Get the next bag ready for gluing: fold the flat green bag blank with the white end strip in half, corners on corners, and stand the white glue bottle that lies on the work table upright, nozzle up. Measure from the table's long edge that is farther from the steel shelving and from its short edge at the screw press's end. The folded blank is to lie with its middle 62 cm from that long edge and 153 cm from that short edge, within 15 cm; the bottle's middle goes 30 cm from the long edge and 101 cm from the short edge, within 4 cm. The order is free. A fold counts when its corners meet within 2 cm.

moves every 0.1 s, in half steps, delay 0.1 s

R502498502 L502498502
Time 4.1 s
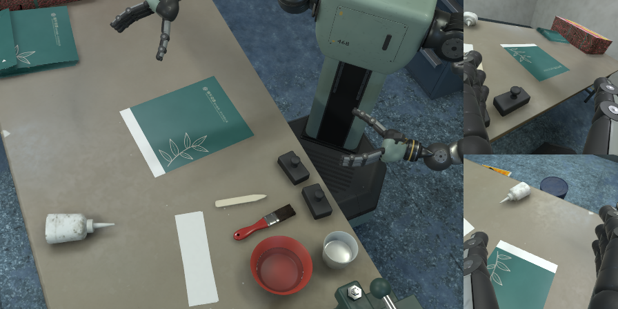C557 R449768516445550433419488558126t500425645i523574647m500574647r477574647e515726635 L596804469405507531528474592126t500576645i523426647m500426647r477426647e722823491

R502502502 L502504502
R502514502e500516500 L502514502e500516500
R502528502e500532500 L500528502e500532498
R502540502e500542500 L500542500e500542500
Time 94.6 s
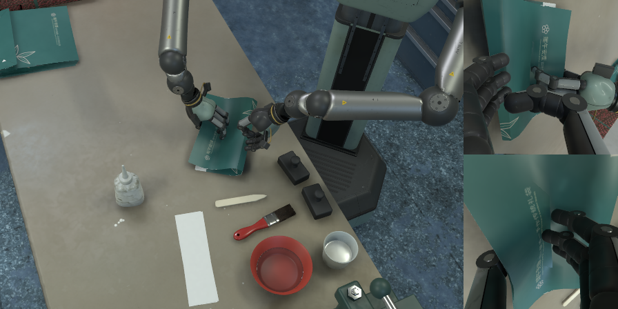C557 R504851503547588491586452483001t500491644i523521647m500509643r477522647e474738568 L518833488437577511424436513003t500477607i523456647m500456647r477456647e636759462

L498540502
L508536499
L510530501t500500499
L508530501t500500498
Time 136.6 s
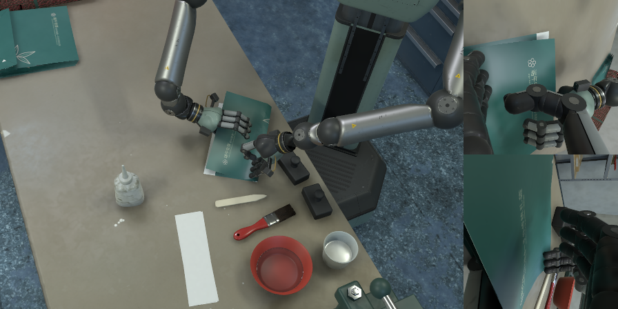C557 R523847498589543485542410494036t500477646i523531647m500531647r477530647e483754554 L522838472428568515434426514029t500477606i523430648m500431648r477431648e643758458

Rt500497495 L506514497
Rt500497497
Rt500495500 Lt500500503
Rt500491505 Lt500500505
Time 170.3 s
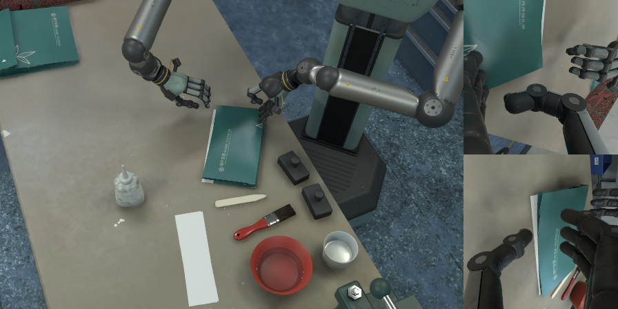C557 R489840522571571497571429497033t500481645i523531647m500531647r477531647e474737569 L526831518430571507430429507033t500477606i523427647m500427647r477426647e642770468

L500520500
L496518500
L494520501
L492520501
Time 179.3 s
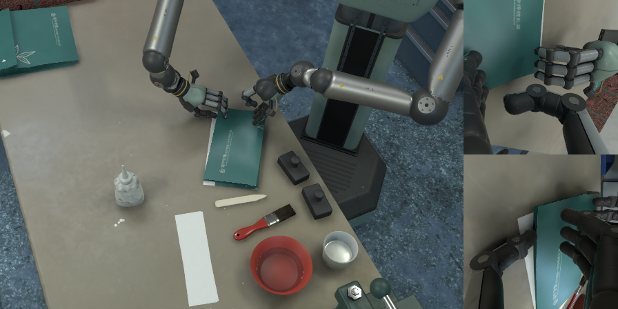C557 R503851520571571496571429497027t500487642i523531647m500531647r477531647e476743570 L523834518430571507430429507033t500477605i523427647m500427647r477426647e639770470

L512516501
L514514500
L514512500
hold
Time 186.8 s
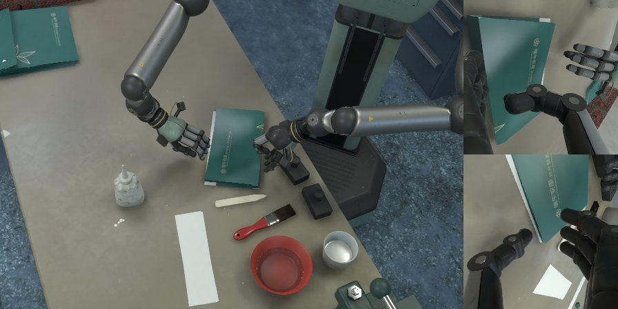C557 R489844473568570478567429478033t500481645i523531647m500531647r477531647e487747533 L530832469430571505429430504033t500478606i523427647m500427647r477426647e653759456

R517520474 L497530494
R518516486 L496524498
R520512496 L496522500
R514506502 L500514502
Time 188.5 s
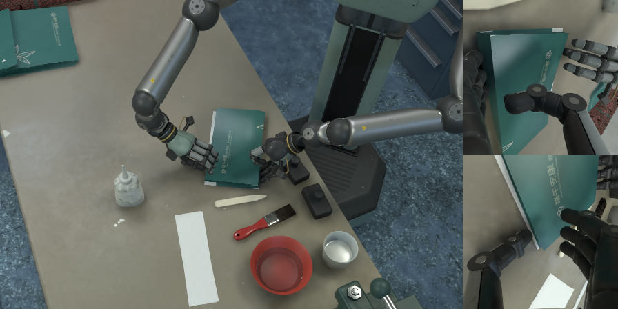C557 R496849469567570478567429478033t500481645i523531647m500531647r477531647e490751531 L528839468430571505429430504033t500478606i523427647m500427647r477426647e651762458

R527496503
R522496501
R516502500
R510508503
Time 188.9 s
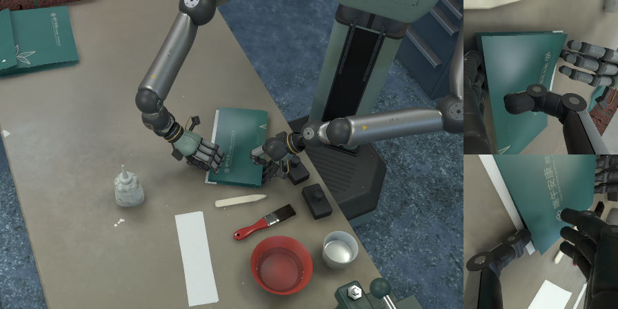C557 R500849469567571477567429478033t500481645i523531647m500531647r477531647e488752535 L528839468430571505429430504036t500478606i523425646m500424646r477423645e651761458

R506510503e519510476
R504512503 L498496500
L504484502
L506470501
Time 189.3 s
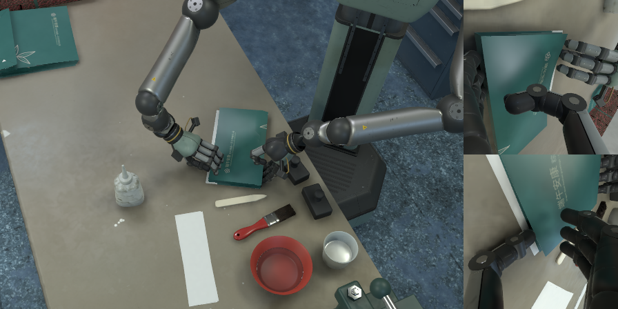C557 R499851469567571477567429478028t500486643i523531647m500531647r477531647e490753532 L529838468430571505429430504036t500478606i523425646m500424646r477424645e651761458

R508504503 L506464499
L500460498t500500499
R506502503 L488468499
L478482499
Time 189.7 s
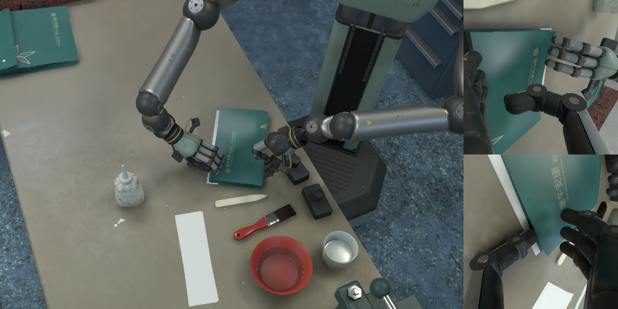C557 R500851469567570477567429478027t500486642i523531647m500531647r477531647e491753532 L528830467430571505429430504034t500478605i523426646m500426647r477425646e652758456

L474494501
L480504500
L490512501
L500518500
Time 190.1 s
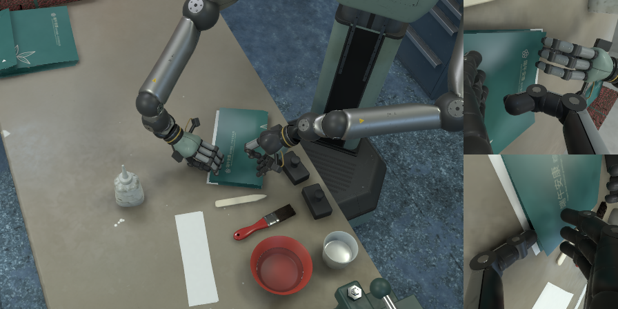C557 R499851469567570477567429478027t500487642i523531647m500531647r477531647e491753532 L523831467430571505429430504034t500478605i523426646m500426647r477425646e647758457

L504520502
L506516501
L506508501
hold
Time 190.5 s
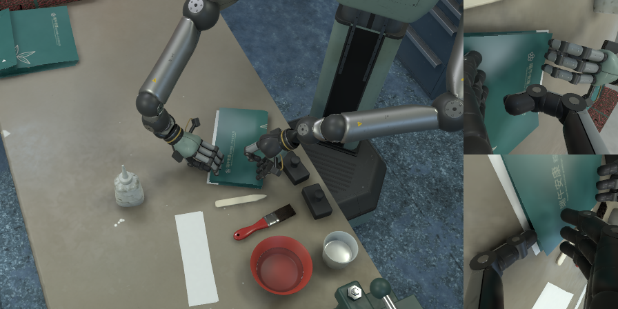C557 R500851469567570477567429478027t500487642i523531647m500531647r477531647e491753532 L524835467430571505429430504034t500478605i523426647m500426647r477426646e647760458

hold
hold
L500494500
L496488500
L494492501
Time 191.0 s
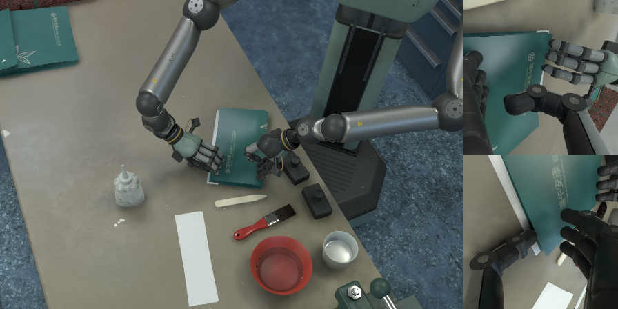C557 R500851469567570477567429478027t500487642i523531647m500531647r477531647e491753532 L523834467430571505429430504034t500478605i523427647m500426647r477426647e647759458

L494500501
L498508500
L502512502
L508514501
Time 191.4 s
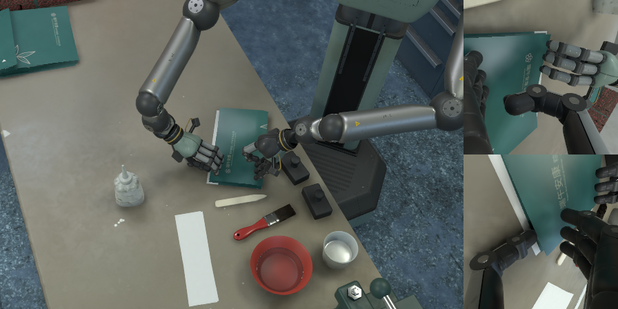C557 R500851469567570477567429478027t500487642i523531647m500531647r477531647e491753532 L522836467430571505429430504034t500478605i523427647m500426647r477426647e646760459

L512514501
L518514500
L520512500
L522512501
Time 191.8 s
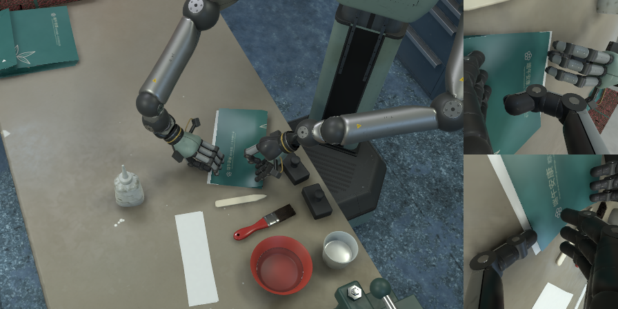C557 R500851469567570477567429478027t500487642i523531647m500531647r477531647e491753532 L525838467429571505430429504031t500478605i523430648m500429648r477430648e648761459

L520512502t500500501
hold
L510510501
Lt500500501
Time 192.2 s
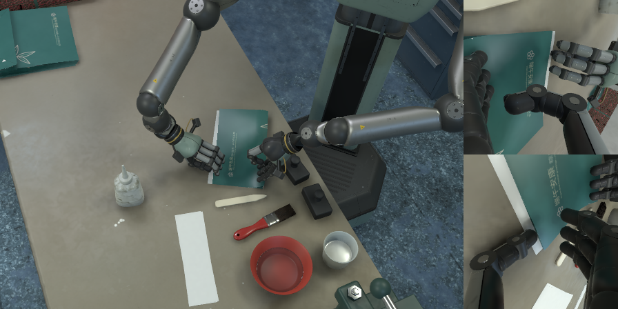C557 R500851469568570477567429478027t500487642i523531647m500531647r477531647e491753532 L526838467429570505430429504028t500476607i523431648m500431648r477432649e649761459

Lt500500504
L510508501t500500505
L514508500t500499505
L516510500t500500505
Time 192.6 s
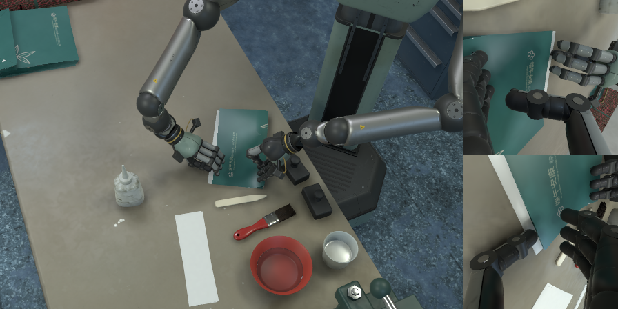C557 R500851469568570477567429478027t500487642i523531647m500531647r477531647e491754532 L526838467429570505430429505028t500476612i523431648m500431649r477432649e650761458

L518510500t500500505
L518508502
hold
Rt500491503
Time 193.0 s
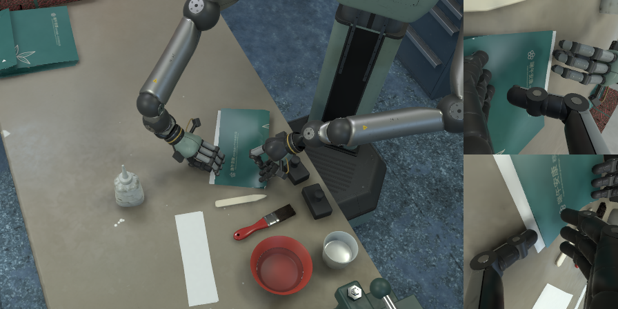C557 R500851469568570477567429478027t500487642i523531647m500531647r477531647e491754532 L528838467429570505430429504027t500477617i523432649m500432649r477433649e651761458

Rt500485505 L510510501
Rt500479506
Rt500474506 L508508501
Rt500470505 L502504500
Rt500470505 L494498501
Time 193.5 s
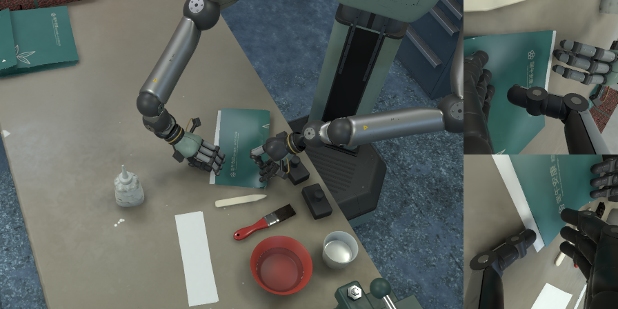C557 R500850469568570477566428478030t500484644i523531647m500531647r477531647e491753532 L528838467429570505430429505027t500477617i523432649m500432649r477433649e651761458

Rt500470504 L486490502
L484482500
L488476499
Rt500473503 L492468499
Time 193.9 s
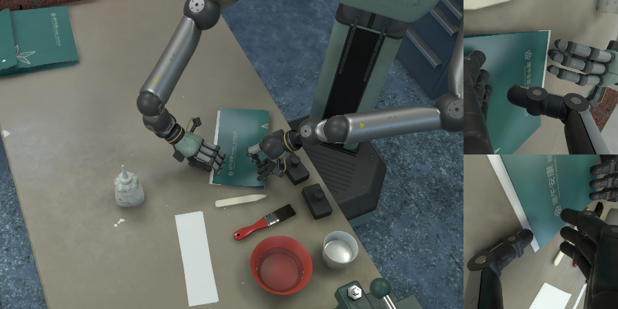C557 R501850468568570477566428478032t500481644i523531647m500531647r477531647e491753532 L525835467430571505429429505031t500477617i523428647m500428647r477429647e648759458

R499506506t500475503 L496462500
R501498506t500477503 L502464502t500500499
R499494508t500480503 L508466501t500500498
R493492511500498502500t500496502 L514470500t500500497
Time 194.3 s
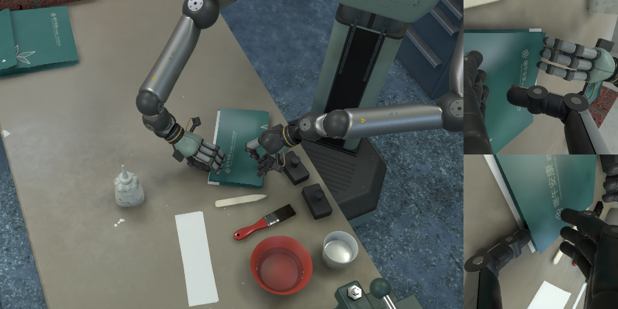C557 R500849468568570477566429478038t500476645i523531647m500531647r477531647e489752534 L525828467430571505429430504032t500476616i523427647m500427647r477426647e649756455

R486490516500490500500t500503501 L516476502e518500496
R476484519500482500500t500506500 L514484502e516502498
R469474524500480502500t500506499e516470448 L512492501t500500498
R469470540500480502500e496468480 Lt500500496
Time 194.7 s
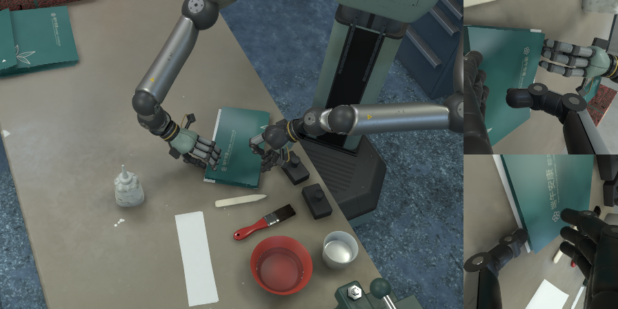C557 R495846471569570484568429484037t500477646i523531647m500531647r477531647e491748526 L527824467430571505429430504033t500477613i523427647m500427647r477426647e652756454

R484480566500486500500e462472539 Lt500500496
R498488583e440478590 L500498504t500500496
R501488593e442482608 Lt500500497
R503488592e456484600
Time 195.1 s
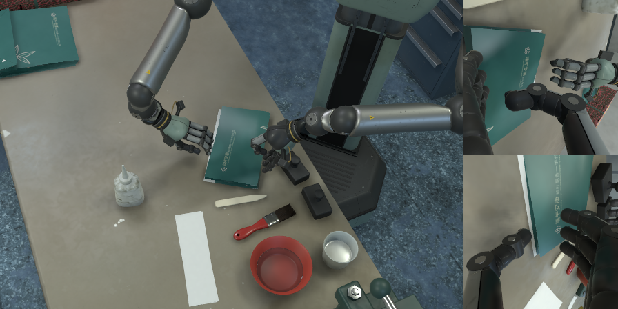C557 R491843489570570489570429490034t500480645i523531647m500531647r477531647e480742544 L527823468430571505429430505033t500477608i523427647m500427647r477426647e652756454

R504488588e468484588
R503490588e478484583 Lt500501499
R503490588e485484578
R503492590500498500500e488482572 L502498502
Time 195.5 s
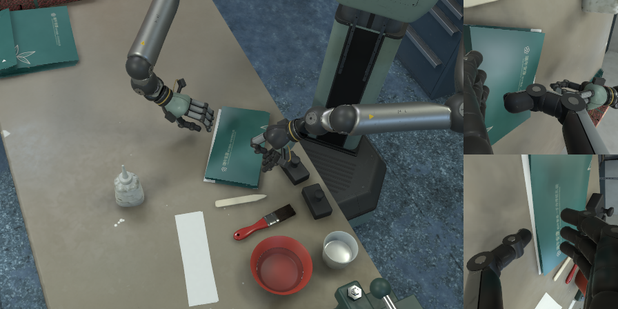C557 R492841505570570489570429489034t500480645i523531647m500531647r477531647e474738564 L528823467430571505429430504033t500477607i523427647m500427647r477426647e653756454

R501492578
R501492558500500500500
R502494532
hold
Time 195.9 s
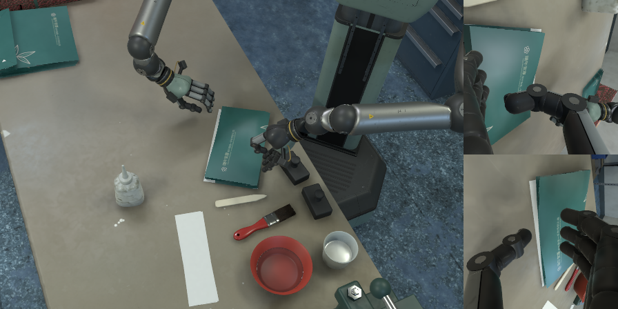C557 R492840520570571489570429490034t500480645i523531647m500531647r477531647e473734575 L527823467430571505429430504033t500478606i523427647m500427647r477426647e653756454

hold
hold
hold
hold
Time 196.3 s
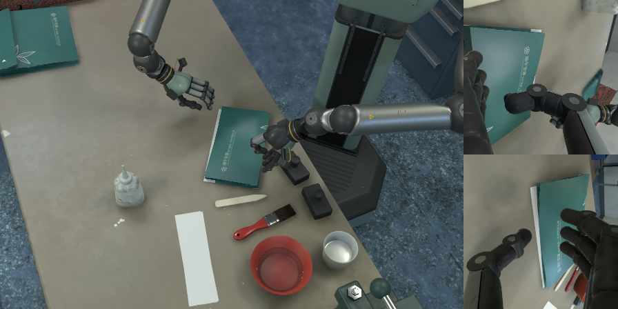C557 R492840521570570489570429490034t500480645i523531647m500531647r477531647e473734575 L527823467430571505429430504033t500478606i523427647m500427647r477426647e653756454

hold
R502500500
hold
L502498502
R502498502
